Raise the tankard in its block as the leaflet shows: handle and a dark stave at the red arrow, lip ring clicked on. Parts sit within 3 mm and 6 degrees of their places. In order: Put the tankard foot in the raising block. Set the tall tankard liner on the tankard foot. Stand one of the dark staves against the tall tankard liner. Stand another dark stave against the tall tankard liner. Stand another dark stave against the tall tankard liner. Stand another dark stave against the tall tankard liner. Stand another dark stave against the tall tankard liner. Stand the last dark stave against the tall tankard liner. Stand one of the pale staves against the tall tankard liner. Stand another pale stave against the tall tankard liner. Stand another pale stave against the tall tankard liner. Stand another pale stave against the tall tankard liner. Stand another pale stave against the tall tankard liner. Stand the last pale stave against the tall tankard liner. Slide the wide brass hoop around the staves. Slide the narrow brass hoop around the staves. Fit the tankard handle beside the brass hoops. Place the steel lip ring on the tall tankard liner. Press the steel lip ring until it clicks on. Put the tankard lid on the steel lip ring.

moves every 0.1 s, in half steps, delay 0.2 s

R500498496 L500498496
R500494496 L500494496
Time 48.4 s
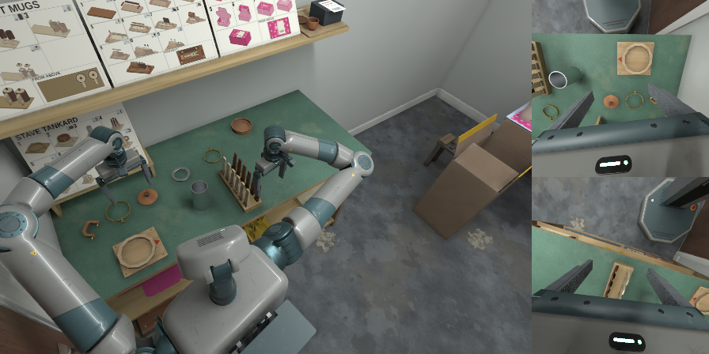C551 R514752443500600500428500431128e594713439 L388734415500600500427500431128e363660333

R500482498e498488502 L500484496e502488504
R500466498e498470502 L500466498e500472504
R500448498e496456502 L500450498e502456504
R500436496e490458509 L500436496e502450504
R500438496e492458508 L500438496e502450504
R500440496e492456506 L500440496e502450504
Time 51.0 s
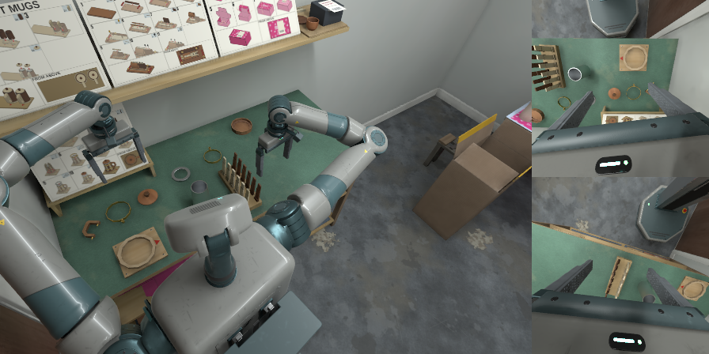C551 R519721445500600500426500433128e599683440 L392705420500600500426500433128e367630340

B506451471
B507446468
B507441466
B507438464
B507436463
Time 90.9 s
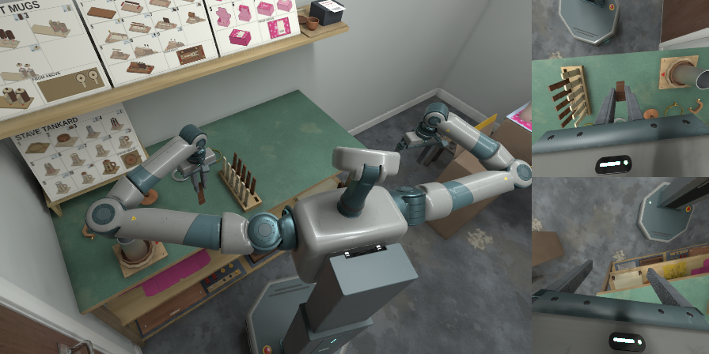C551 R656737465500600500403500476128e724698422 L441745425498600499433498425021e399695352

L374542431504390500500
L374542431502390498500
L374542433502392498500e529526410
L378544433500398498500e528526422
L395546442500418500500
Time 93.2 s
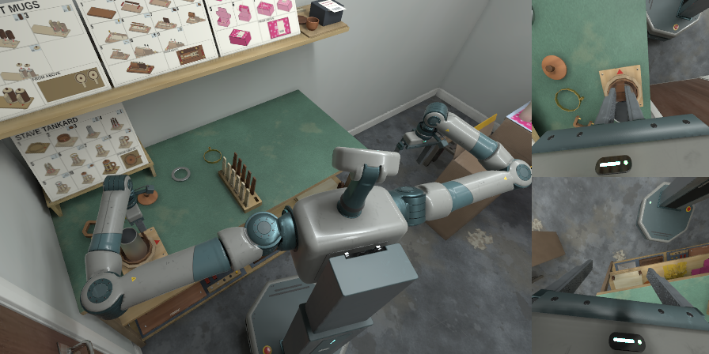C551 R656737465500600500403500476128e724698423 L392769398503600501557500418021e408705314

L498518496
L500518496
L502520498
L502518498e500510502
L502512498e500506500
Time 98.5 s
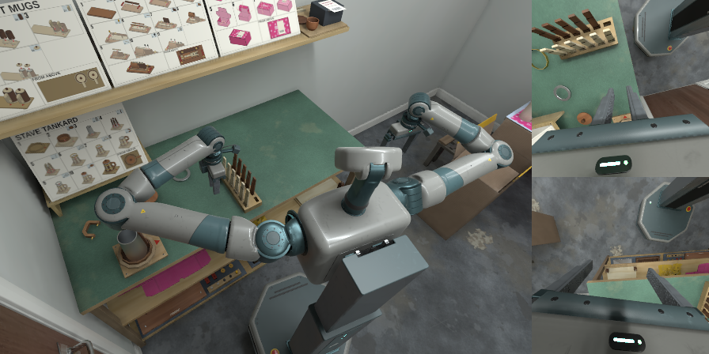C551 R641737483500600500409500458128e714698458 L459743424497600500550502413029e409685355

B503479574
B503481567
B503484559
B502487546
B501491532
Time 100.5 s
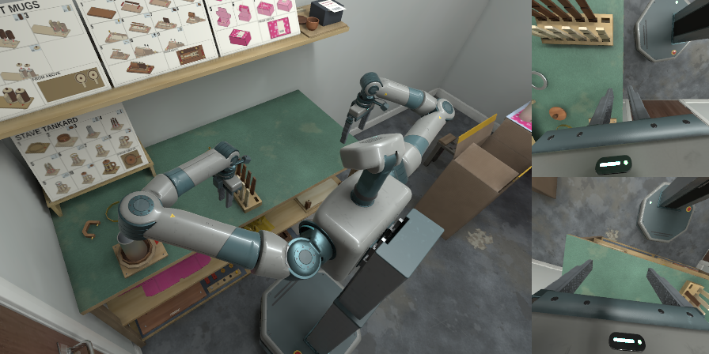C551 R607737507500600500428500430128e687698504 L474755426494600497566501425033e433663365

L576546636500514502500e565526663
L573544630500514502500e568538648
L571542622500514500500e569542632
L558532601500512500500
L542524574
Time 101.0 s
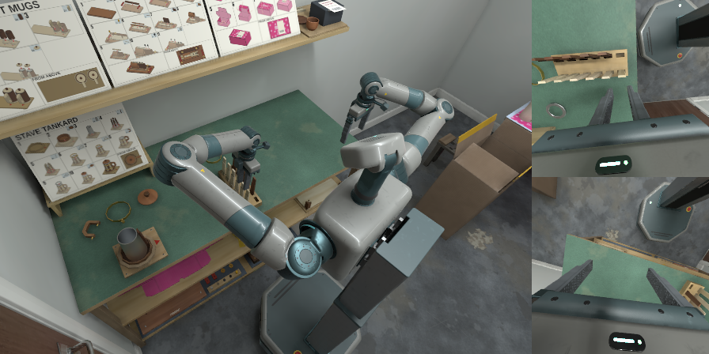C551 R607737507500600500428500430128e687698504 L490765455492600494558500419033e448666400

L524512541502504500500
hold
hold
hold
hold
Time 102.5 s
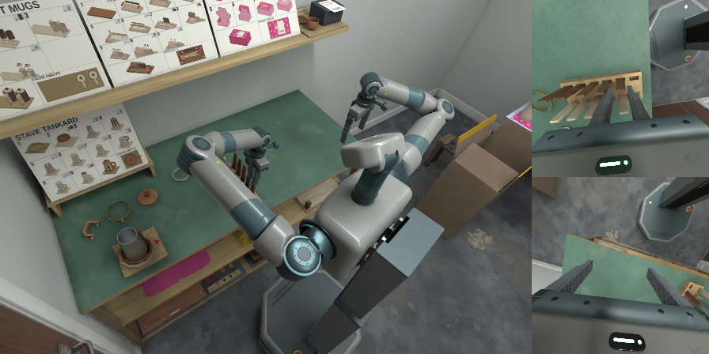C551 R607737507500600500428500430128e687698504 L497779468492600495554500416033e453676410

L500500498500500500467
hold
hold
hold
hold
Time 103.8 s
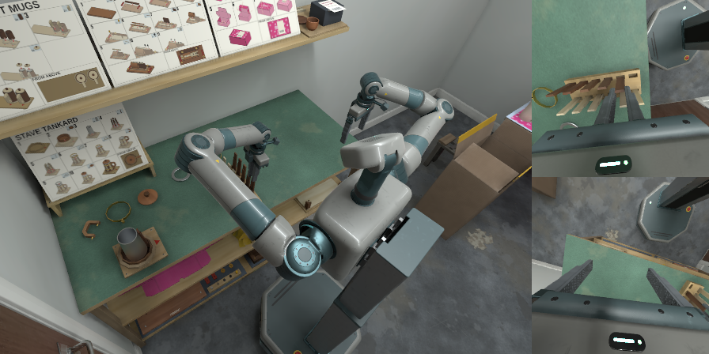C551 R607737507500600500428500430128e687698504 L497767468492600496554501416021e453667407

L457372444498526498500e472436419
L431394410498544496500e446454389
L414418389496556494500e433476370
L399444377496564494500
L387460380496568496500
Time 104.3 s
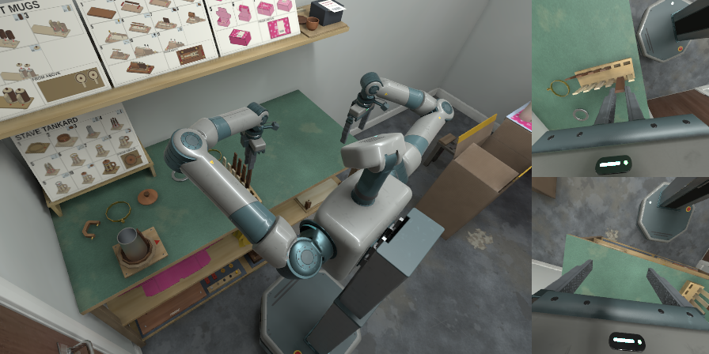C551 R608737507500600500428500430128e687698504 L489741458492600497538500408021e445655387

L378470389496570496500
L368476399496572496500e446538357
L359484410496572496500e457544366
L351490420496574498500e465548380
L344494428498574498500e472554395
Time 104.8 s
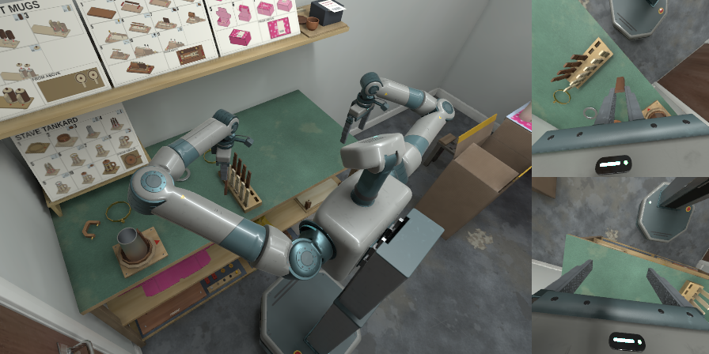C551 R607737507500600500428500430128e687698504 L464733435495600498488498401021e432661355

L340498437498574498500e479552411
L337500443500574498500e486544425
L337502445500574500500e491538440
L337502445500574500500e493534454
L337502445500574500500e494532468
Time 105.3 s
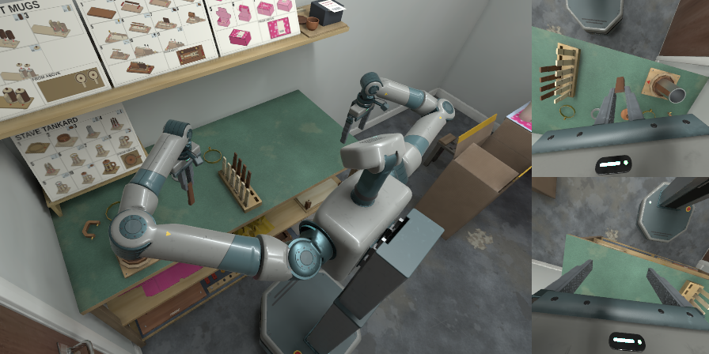C551 R607737507500600500428500430128e687698504 L430732421498600500437499422021e427671335

L339502447500574500500e495528482
L339504447500572502500e494522500
L347512448502568502500e494524506
L361520452502562502500e493522518
L398530466500546504500
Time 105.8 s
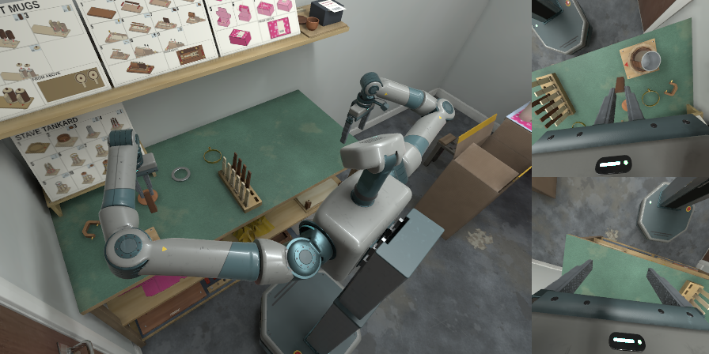C551 R607737507500600500428500430128e687698504 L396732410500600501406501466021e426677330

L439536479500528504500
L473528491
L492516494
hold
hold
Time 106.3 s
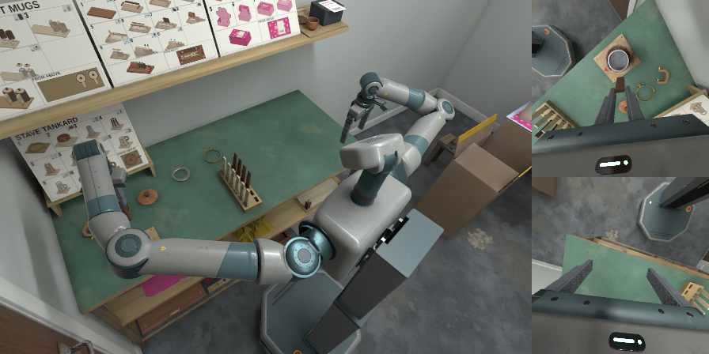C551 R607737507500600500428500430128e687698504 L379738405500600502400500492021e425681332

hold
L500516498
L502534498
L502564496500502500500
L502584494
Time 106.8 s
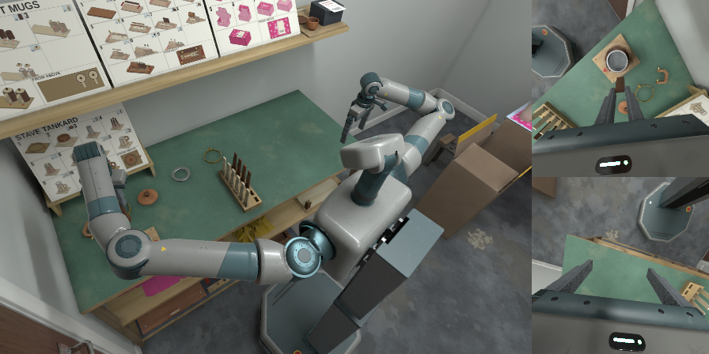C551 R607737507500600500428500430128e687698504 L378740405500600502400500492021e425682331

L502600494502502500500e495542490
L502602494e496542492
L504598494502500498500e498540494
L504588494e498536498
L504566492
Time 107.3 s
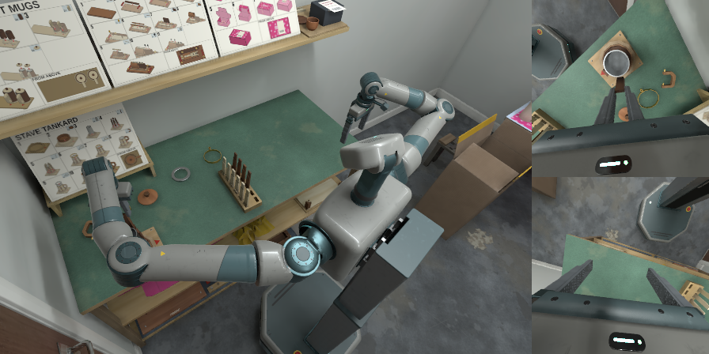C551 R607737507500600500428500430128e687698504 L378759404500600503400500493021e424690329

L502544492502500500500
L502528494
L502524496
L502522498
L502520498
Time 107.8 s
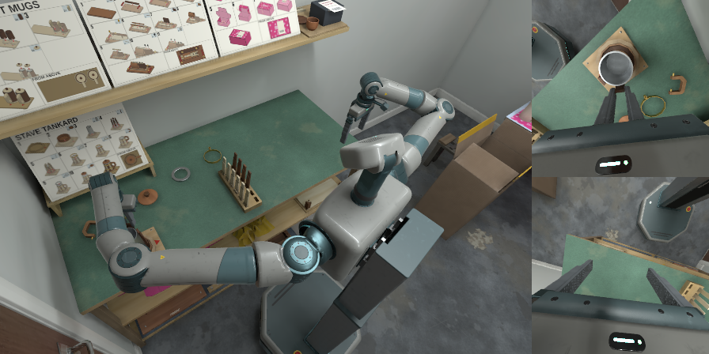C551 R607737507500600500428500430128e687698504 L379772403501600504400501493021e424695328

L502514498
hold
hold
hold
hold
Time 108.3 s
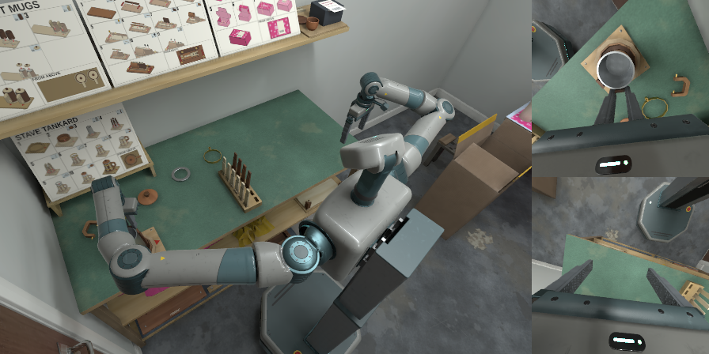C551 R607737507500600500428500430128e687698504 L379775402501600504400501493021e424696328

L500500498500500500510
L500500498500500500508
hold
hold
L502490500
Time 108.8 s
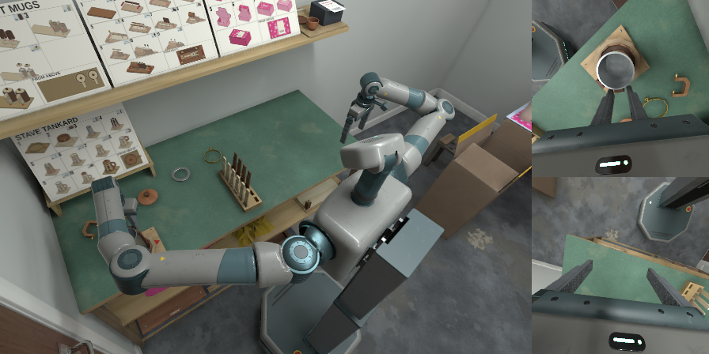C551 R607737507500600500428500430128e687698504 L379775402501600504400501493029e424696328

L502480500
L502462500
L502442498
L519434509498504502500
L550442531498514502500e501472512
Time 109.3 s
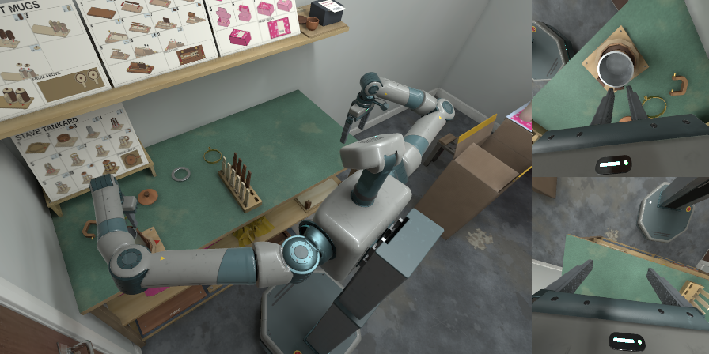C551 R607737507500600500428500430128e687698504 L379770403501600504400501493029e424695328

L587460555498524502504e499474522
L614480576498530502500e498480536
L629492585496534502500e499484546
L635500587496536504500
L637500587496536502500
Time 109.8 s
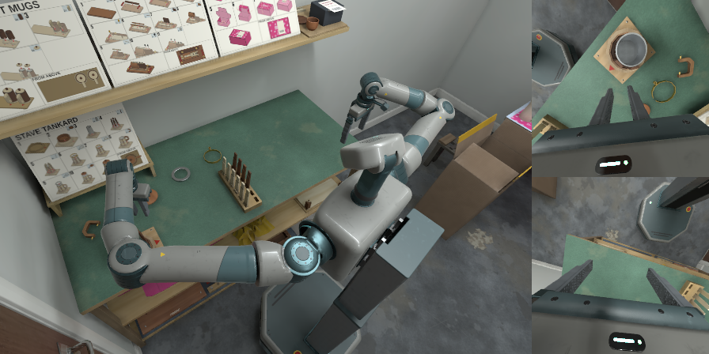C551 R607737507500600500428500430128e687698504 L396762414499600502400499509033e424689332

L637500587496536502500
L637500587496536502500e503490592
L635500589496538502500e508488600
L635500589496538500500e514484609
L635500589496538500500
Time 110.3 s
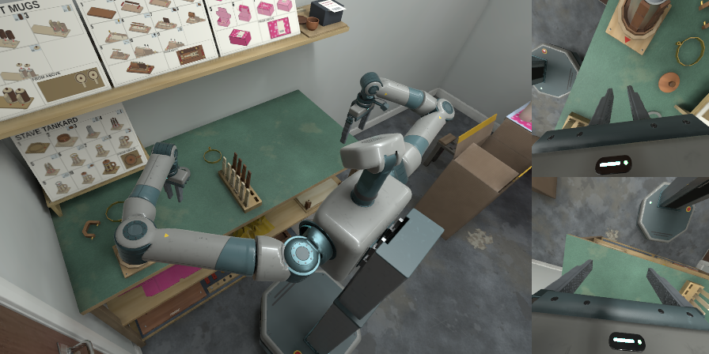C551 R607737507500600500428500430128e687698504 L425762433496600499407496536033e424687349

L637500587496536500500
L635500587496536502500
L635500585496536500500e541494630
L635500587496536500500e549492629
L635500585496536500500e559496633
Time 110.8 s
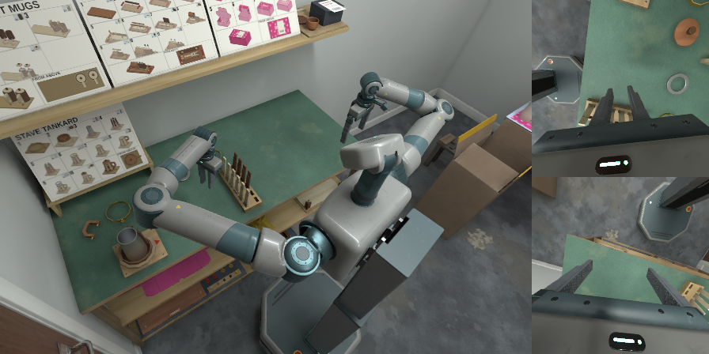C551 R607737507500600500428500430128e687699504 L455763453494600497420497560033e430685375

L635502585496536502500e570502634
L631506583496536502500e575508628
L623514579496534500500e579508618
L600524563498528500500
L564532541
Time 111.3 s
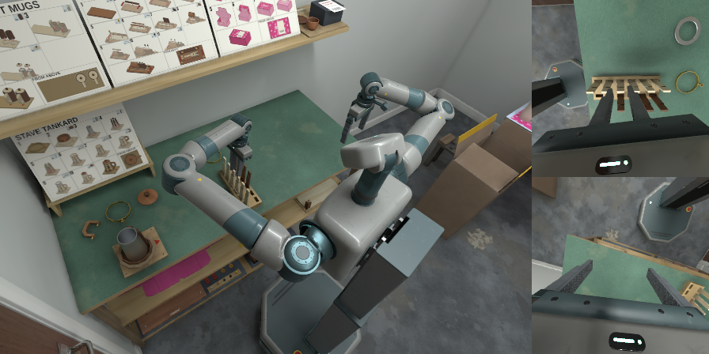C551 R608737507500600500428500430128e687698504 L483764472492599495439499579033e445685403

L531530518500508500500
L510520503
hold
L500500496
hold
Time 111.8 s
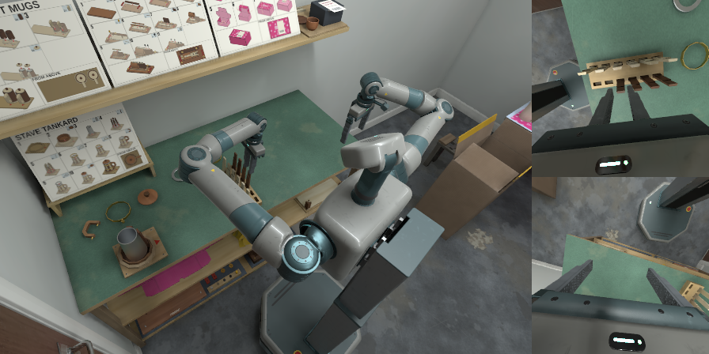C551 R607737507500600500428500430128e687698504 L492770477491599494446500584033e451688411

hold
hold
hold
L498498496
hold
L498498496
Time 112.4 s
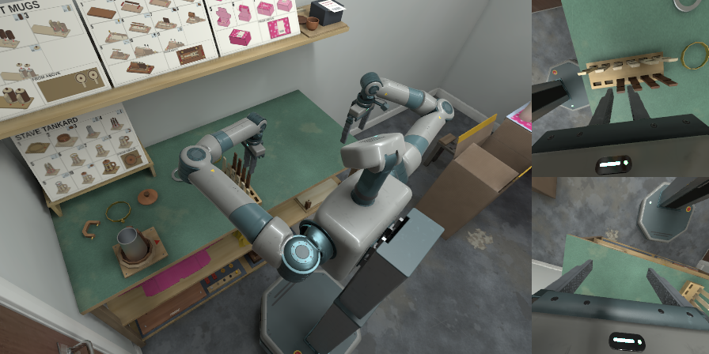C551 R607737507500600500428500430128e687698504 L492769477491599494446500584033e451688411

hold
hold
L498510496
L496522494
L494534494
L494538494502500500500
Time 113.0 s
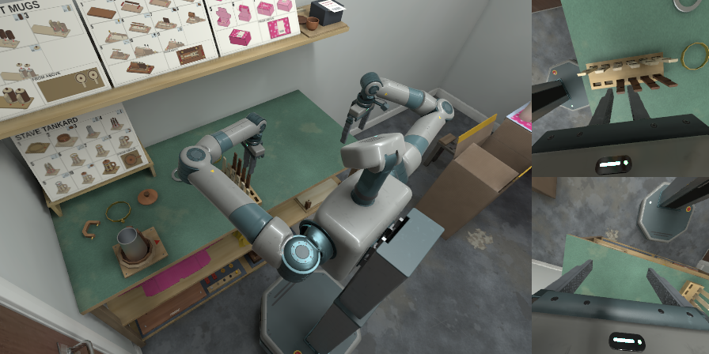C551 R608737507500600500428500430128e687698504 L491771477491599494446500584033e450689411

L496538494
L498534494
L500522496
hold
hold
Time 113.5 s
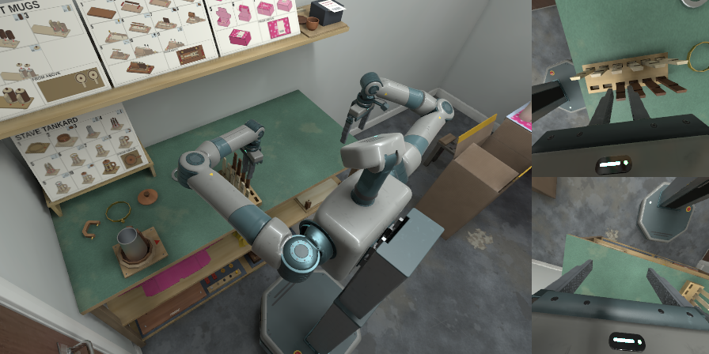C551 R607737507500600500428500430128e687698504 L490779476491599495446500584033e449694410

hold
L500498496500500500467
hold
hold
hold
hold
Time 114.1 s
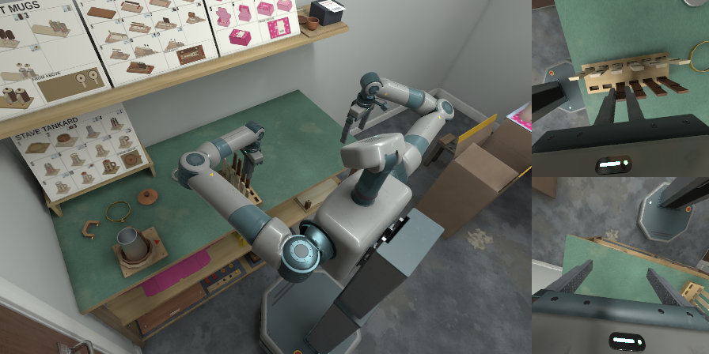C551 R607737507500600500428500430128e687698504 L490779476491599495446500584021e450694410

hold
L500480498
L500458498
L500424498e502454496
L502398496e504438494
L502374496e506428492
L496362494500502498500e505422486
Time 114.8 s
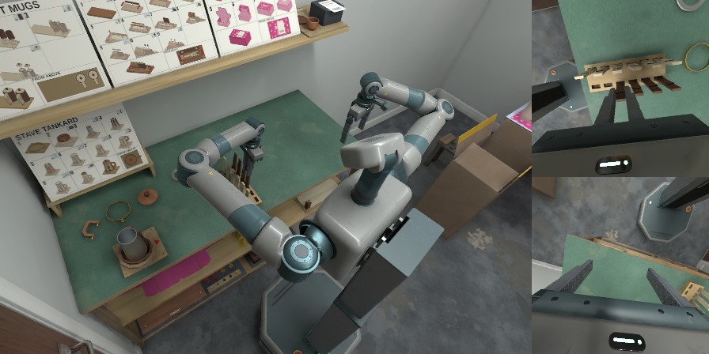C551 R607737507500600500428500430128e687698504 L490769476491600495446499584021e449688409

L475354485500506498500
L448360473500512498500
L409394455498518498500
L377436441498526498500
L354480432498530496500e436508401
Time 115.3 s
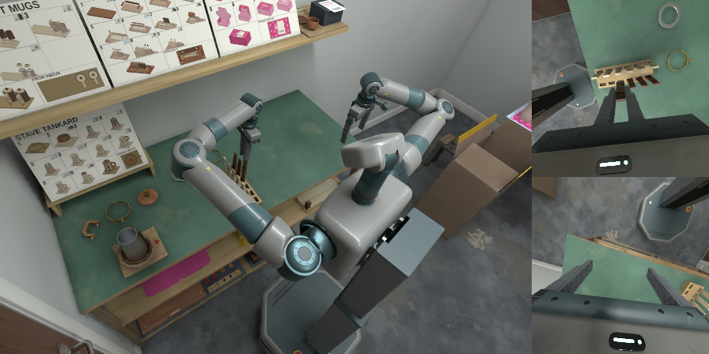C551 R608737507500600500428500430128e687698504 L483740473492600496451500587021e447672401

L348508428500532496500e436522397
L348522426500530498500e442528399
L350526428500530498500e449536403
L348526428500532500500e457534408
L348528428500532498500e463536412
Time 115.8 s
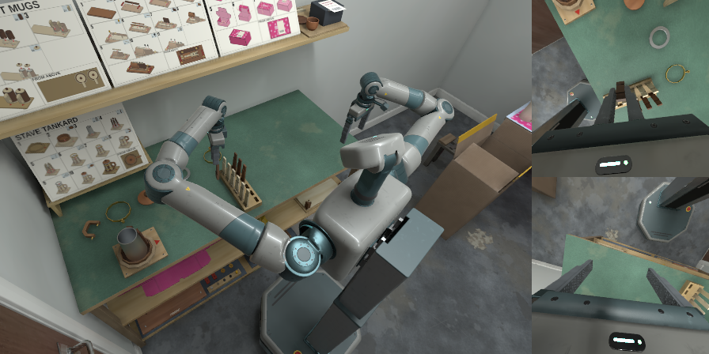C551 R607737507500600500428500430128e687698504 L451740459494600497472502596021e433676378

L348528428500532500500e469536418
L348528428500532498500e476534425
L348528428500532500500e480532437
L348528428502532498500e485528443
L348528428502532500500e488526457
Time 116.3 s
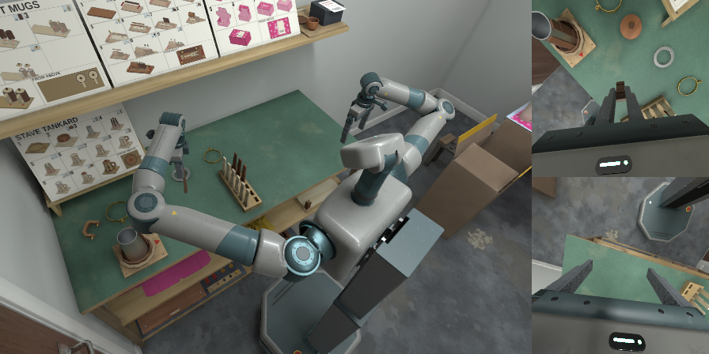C551 R607737507500600500428500430128e687698504 L418747444496600498496502600021e426684360

L348528426502532500500e492526462
L350526424502532500500e495524474
L353528418500532500500e497522484
L361528410500532500500
L370526399500532502500
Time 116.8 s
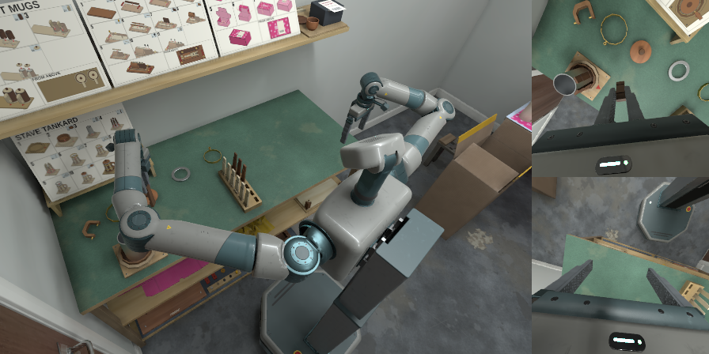C551 R607737507500600500428500430128e687698504 L385753429498600500519501598021e424689352

L389524384502530502500
L413526373502528502500
L449532383502522500500
L483542405500514500500e498520432
L513544439500508500500e501518438
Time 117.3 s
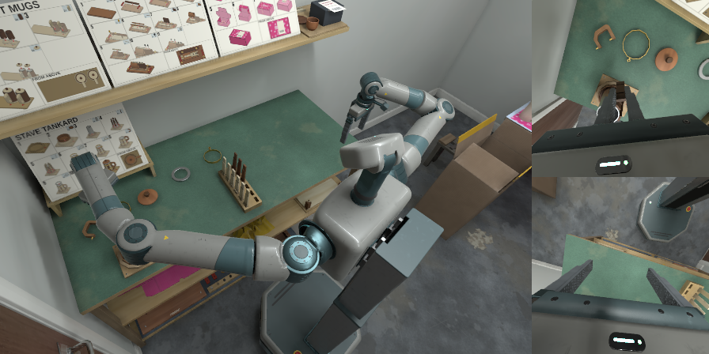C551 R607737507500600500428500430128e687698504 L362759404498600501540500592021e423694342

L526540467e503514450
L523526485
hold
hold
hold
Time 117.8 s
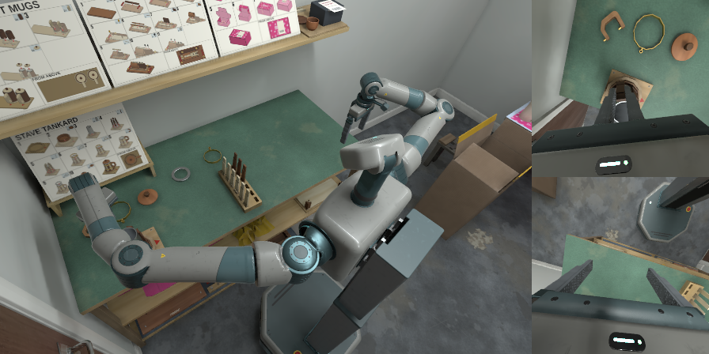C551 R607737507500600500428500430128e687698504 L365767396498600501544500590021e423697332

hold
hold
hold
L504498500
L506498500
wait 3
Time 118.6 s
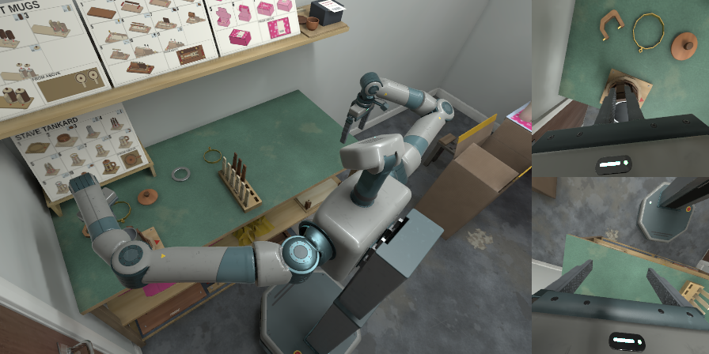C551 R607737507500600500428500430128e687698504 L366767396498600501543500590021e423697332

L506506496502500502500
L512516493502500504500
L516522493
L514520493502500502500
L508518498
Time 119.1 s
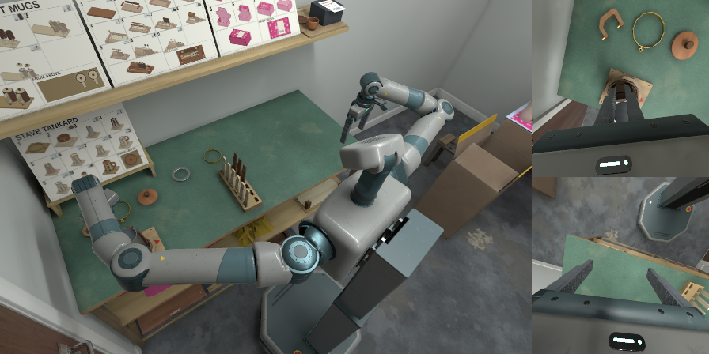C551 R607737507500600500428500430128e687698504 L367769396497600502543500590021e424698329

L504520498
L502520498
L502520498
L502512498
hold
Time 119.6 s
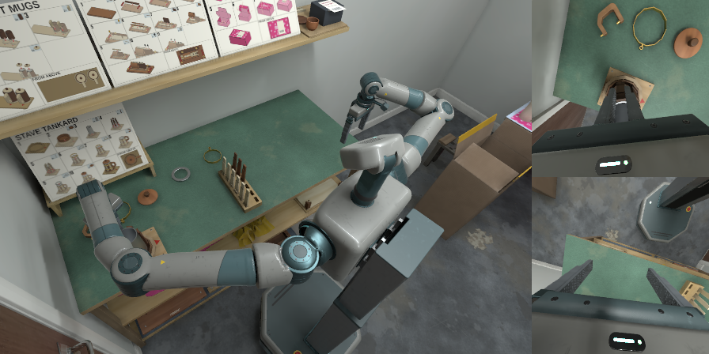C551 R607737507500600500428500430128e687698504 L368774396497600502543499590021e424700328

hold
L502500500500500500510
L502500498500500500508
hold
hold
L502496498
